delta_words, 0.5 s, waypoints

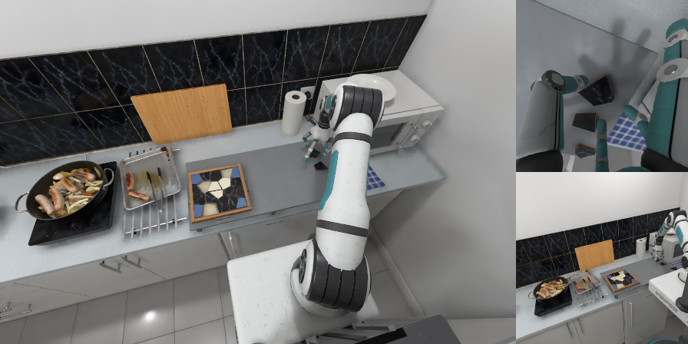R 294 793 723, 0 100 0, 94 0 -35, 76, tips 0 -46 147, 113 -36 129, 27 37 147, -27 37 147, -113 -36 129. Base. Camera 898, 0 81 59, 100 0 0

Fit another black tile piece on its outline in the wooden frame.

R left 1 down 23 near 2 cw 1 close 34t500518500i500500500m489486500r511485500l500500500 B500500500
